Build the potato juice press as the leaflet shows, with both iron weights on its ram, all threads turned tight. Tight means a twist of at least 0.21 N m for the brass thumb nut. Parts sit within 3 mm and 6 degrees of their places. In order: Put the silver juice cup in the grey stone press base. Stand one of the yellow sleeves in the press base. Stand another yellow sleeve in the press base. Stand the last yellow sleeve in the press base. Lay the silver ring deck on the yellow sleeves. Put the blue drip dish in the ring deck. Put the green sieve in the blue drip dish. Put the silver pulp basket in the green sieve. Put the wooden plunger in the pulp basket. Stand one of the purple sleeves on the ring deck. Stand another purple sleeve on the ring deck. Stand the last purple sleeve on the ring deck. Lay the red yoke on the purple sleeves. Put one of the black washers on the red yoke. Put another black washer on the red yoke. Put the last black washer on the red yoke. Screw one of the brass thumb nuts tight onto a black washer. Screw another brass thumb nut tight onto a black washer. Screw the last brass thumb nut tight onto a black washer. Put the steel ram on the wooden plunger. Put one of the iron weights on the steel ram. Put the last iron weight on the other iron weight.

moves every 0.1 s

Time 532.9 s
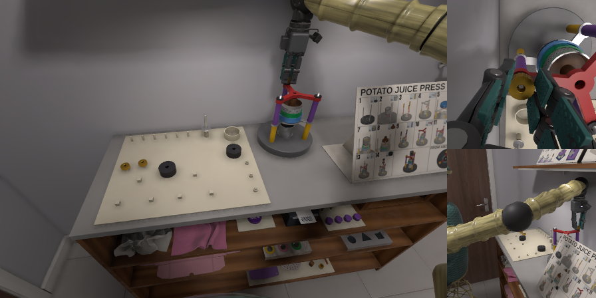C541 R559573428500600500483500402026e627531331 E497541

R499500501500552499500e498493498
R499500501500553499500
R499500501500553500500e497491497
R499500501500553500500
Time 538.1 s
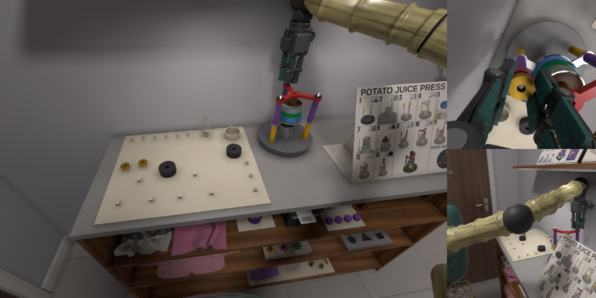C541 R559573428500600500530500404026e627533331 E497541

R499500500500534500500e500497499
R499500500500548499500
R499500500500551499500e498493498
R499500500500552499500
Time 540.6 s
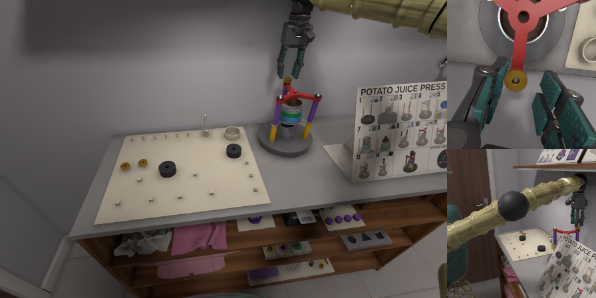C541 R556567427499600500400499501040e623521328 E497541

R473496489500493500500e493496503
R475499490500493500500e493497503
R470502487500492500500e492498504
R463506484500490500500e490499506
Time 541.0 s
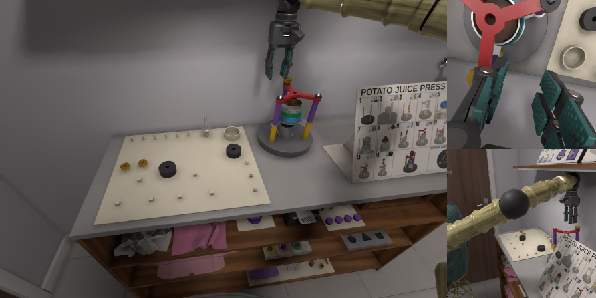C541 R544566422500600500401500490040e620520329 E497541

R457510482500488500500e488500508
R454512480500487500500e486500509
R454514479500487500500e484500510
R454516480500486500500e482501511
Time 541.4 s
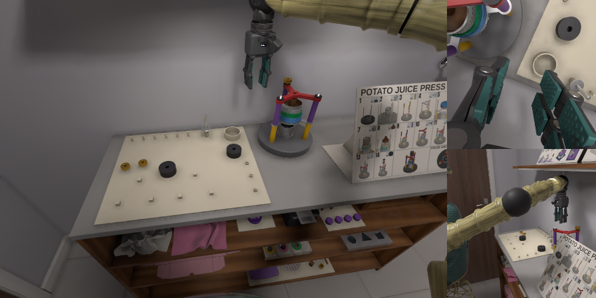C541 R525572413500600501404500471040e614519333 E497541

R454516480499487501500e481502511
R454516480499487501500e480502512
R454516480500487500500e478503513
R454516481500487500500e477504513
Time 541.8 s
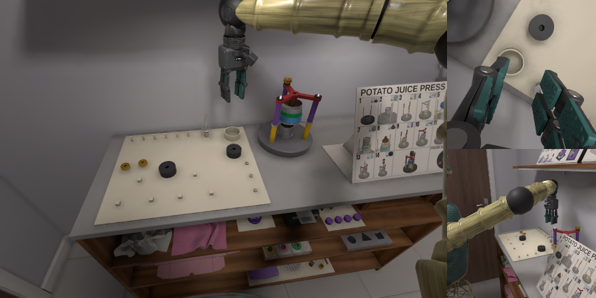C541 R505579405500600500412500453040e605520338 E497541

R454516481500487501500e475503512
R455515480500487501500e474503512
R455516480500487501500e472505513
R455517480500487500500e470505513
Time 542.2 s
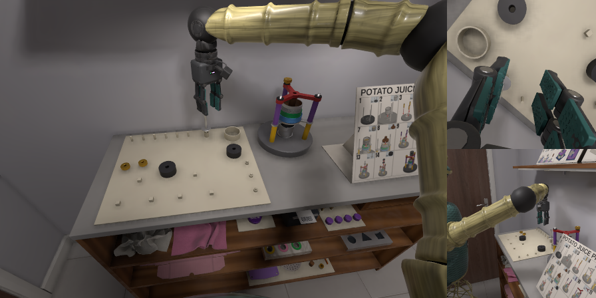C541 R485586396500600500423500436040e593521344 E497541

R454516481500487500500e469505512
R454515480500488501500e468506511
R455516480500488501500e467507511
R455516480500487501500e466507510
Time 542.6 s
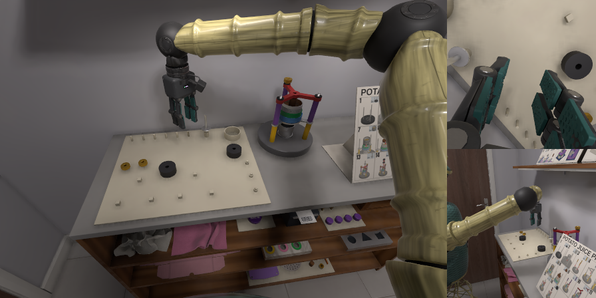C541 R465593388500600500436500423040e578524349 E497541

R454516480500487500500e463508510
R454517480500487500500e462510509
R455516481500487501500e462509507
R456517481500487501500e462510506
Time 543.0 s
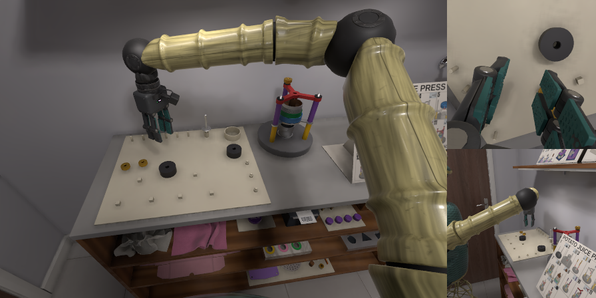C541 R446600379500600500453500412040e562527352 E497541

R457521481500488501500e462513506
R461525483500489500500e465515505
R473526488500492500500e475514504
R486523494500496501500e487513504
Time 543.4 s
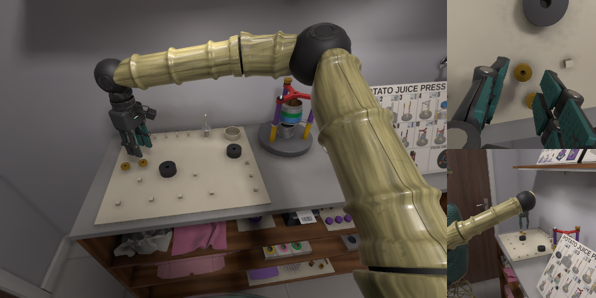C541 R430610372501600500467500405040e547533354 E497541

R495513498
hold
hold
hold
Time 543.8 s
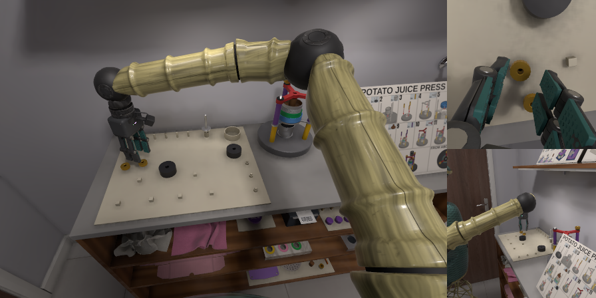C541 R428614371500600500468500405040e546535355 E497541

hold
hold
R501500500
hold
hold
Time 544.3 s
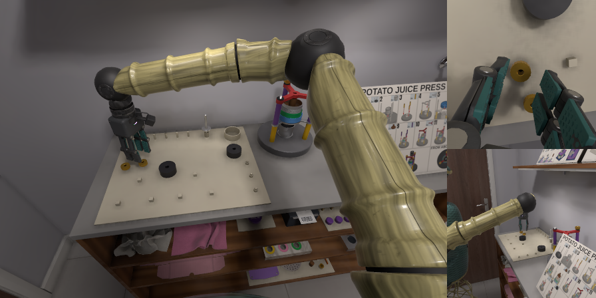C541 R429614371499600500468500405040e546535355 E497541

hold
R501507500
R502515501
R502519501e500509503
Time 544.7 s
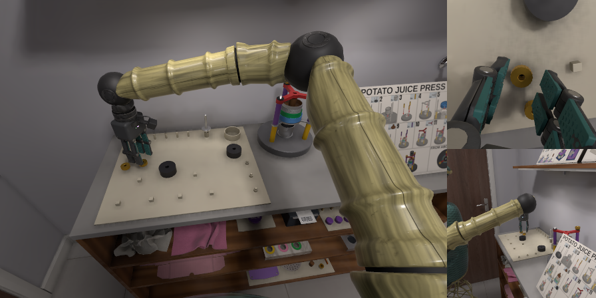C541 R429618372500600500468500405040e546536355 E497541

R500518500e500510503
R500516499e499509503
R500513499e499507502
R500507500e500504501
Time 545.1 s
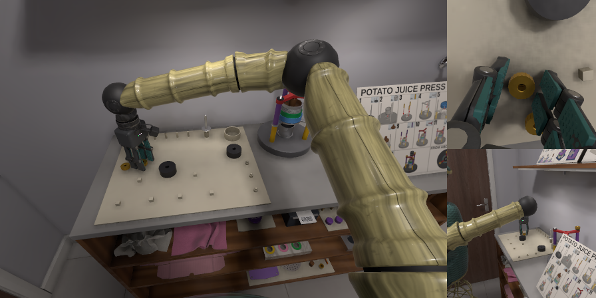C541 R429624372500600500468500405040e546540356 E497541

R500502500
hold
R500500500500500500474
R500500500
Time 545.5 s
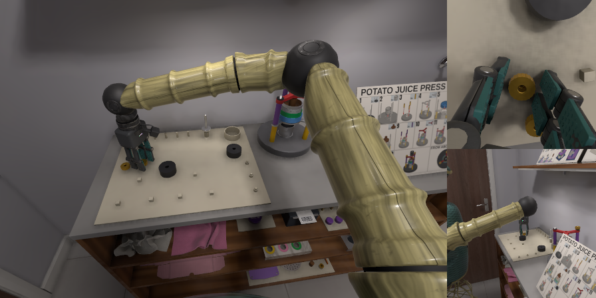C541 R429624372500600500468500405034e546540356 E497541

hold
hold
hold
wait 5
R500485500
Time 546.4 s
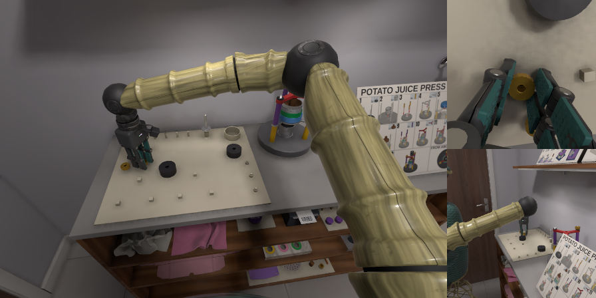C541 R429624372500600500468499405026e546540356 E497541

R502470500500499500500e505485496
R512463502500495500500e514484496
R523465504500491500500e524486496
R532467507500488500500e533488496
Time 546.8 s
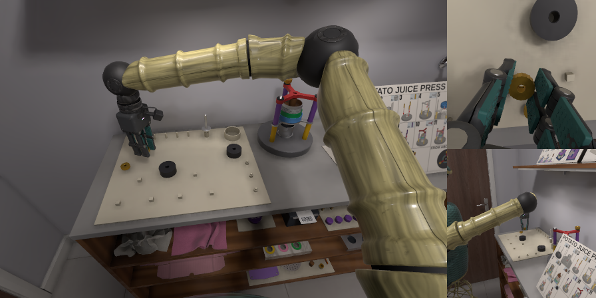C541 R436609373499600500477500403026e552534355 E497541

R539471508500486500500e538493497
R544474510500484499500e542494496
R547477511500483499500e543495494
R548478511499482500500e544497493
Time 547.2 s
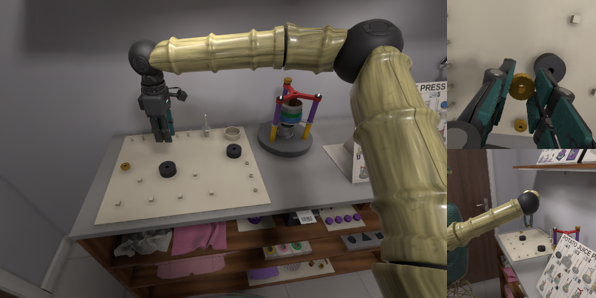C541 R455598377499600500501500400026e570531353 E497541

R549479510499481500500e545499492
R549479511500482499500e543500491
R549479511500482499500e542501489
R549479511500482499500e541501488
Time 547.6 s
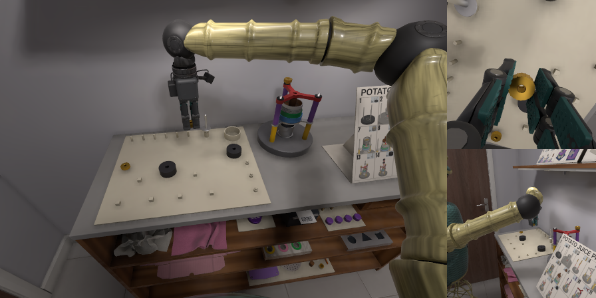C541 R476589382499600500528500404026e590531349 E497541

R549479511500482499500e540501487
R549479511500481500500e538502486
R549479511499481500500e537503485
R550479511499482499500e535502484
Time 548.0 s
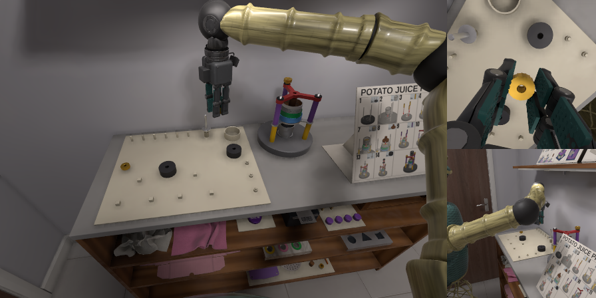C541 R498580387499600500554500416026e607532343 E497541

R549478511500482499500e533503484
R548478511500482500500e532504484
R549479511500482500500e531504483
R550482511500483499500e528503483
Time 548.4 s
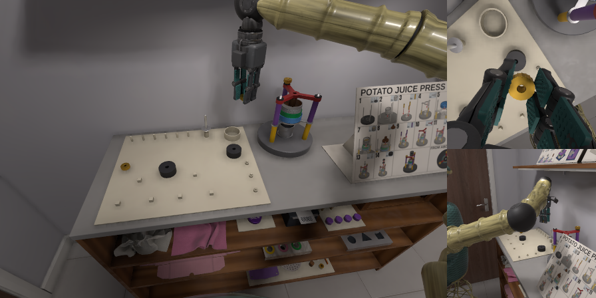C541 R519571392499600500574501433026e621533336 E497541

R550484511500485499500e527496479
R550488511500490499500e526491477
R549493510500494500500
R540498509500497500500
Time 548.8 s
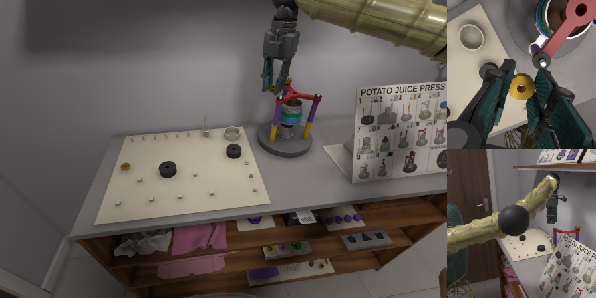C541 R540567397499600500583501444026e633532327 E497541

R530501507
R516501504
hold
hold
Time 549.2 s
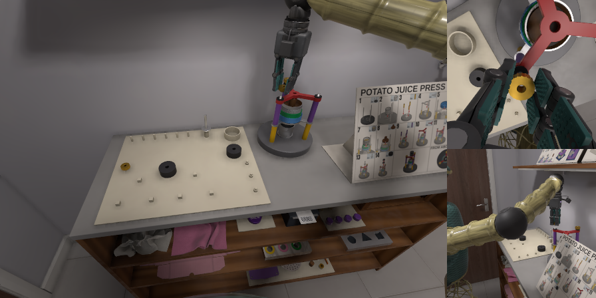C541 R547567398500600500583500444026e637533323 E497541

hold
R499504501
R498509501
R498512501e501507502
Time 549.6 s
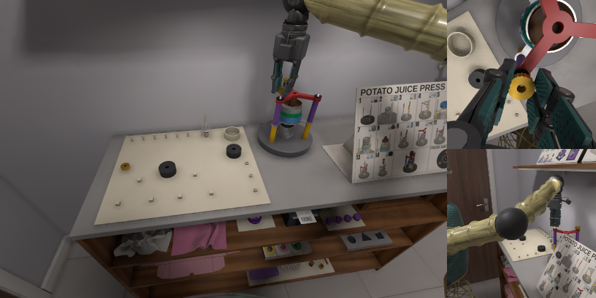C541 R546570399500600500583500444026e637534324 E497541

R499511500e502508502
R500506500
hold
hold
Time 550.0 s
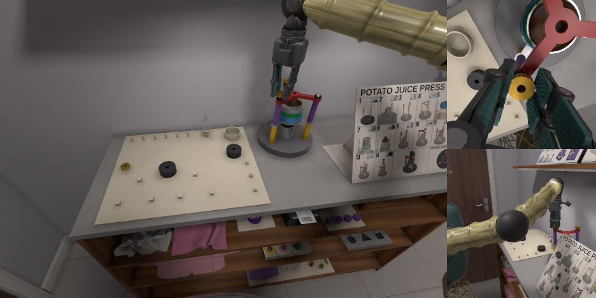C541 R546572398500600499583500444026e638536324 E497541

R500500501
R500500501501503500500
R500500501501521499500
R500500501500540499500e499492497
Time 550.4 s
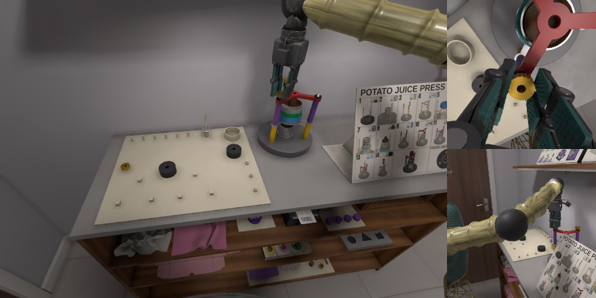C541 R546572398500600499569500428026e638535324 E497541

R500500501500549499500
R500500501500551499500e498491497
R500500501500551499500
R499500502500551499500e498490497
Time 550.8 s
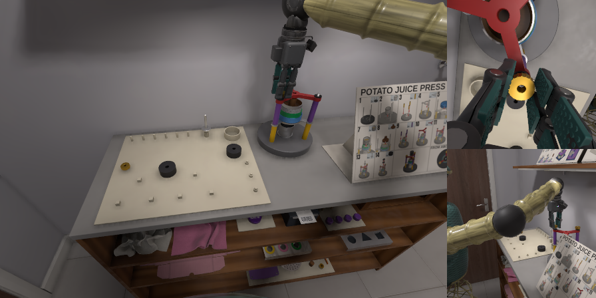C541 R546572398499600500502500400026e638531322 E497541

R499500502500551499500
R499500502500551499500e497488496
R500500502500551499500e498490496
R500500502500551500500
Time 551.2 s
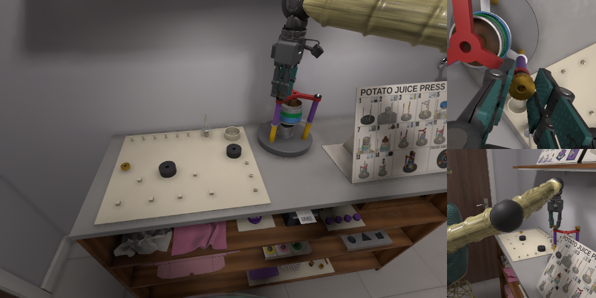C541 R546572398499600500433499426026e637527320 E497541

R499500502500552499500e497488496
R499500502500552499500
R499500502500551499500e497488495
R499500502501551499500
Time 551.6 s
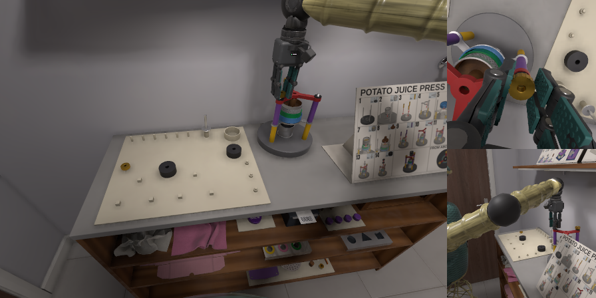C541 R546572398500600500400500492026e635521319 E497541

R500500502501551499500e496488495
R500500502500551499500
R499500502500551499500e494485495
R499500502500551499500e494485495
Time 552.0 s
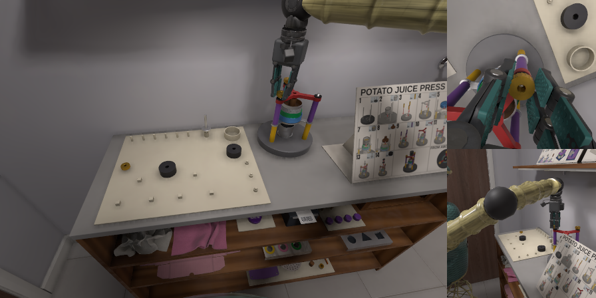C541 R546572399500600500422500563026e634516316 E497541

R499499502500551499500e494485495
R499499502500551499500
R499499502500551499500e492484494
R499499502500551499500
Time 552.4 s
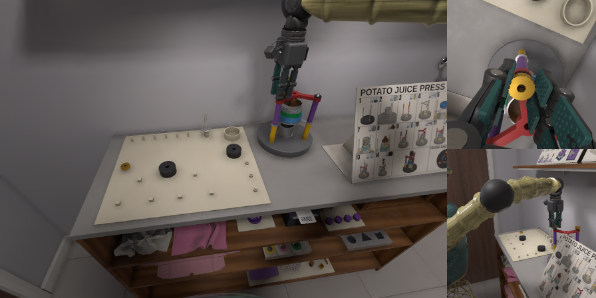C541 R546572399500600500486500599026e631509314 E497541

R499499502500548499500e491484495
R499499502500543499500
R499499502500529499500e493490497
R499499502500515499513
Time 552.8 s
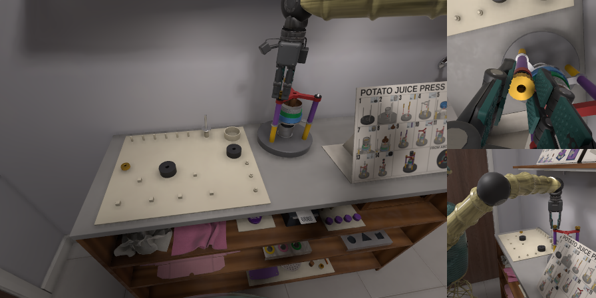C541 R546572399500600500537500593026e628504312 E497541

R499499502500506500500
hold
hold
R500500499500497500500
